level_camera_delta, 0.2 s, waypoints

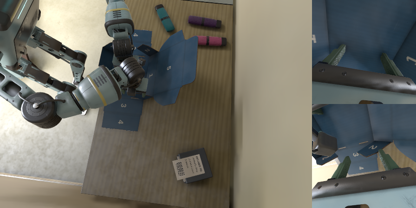R -97 884 344, -7 100 0, 99 7 -16, 76. L -135 971 491, 0 100 0, -99 0 12, 96. Base. Camera 986, 0 95 31, 100 0 0

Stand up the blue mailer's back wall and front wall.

R477504507501515504496 L500515501500499500500 B500500500
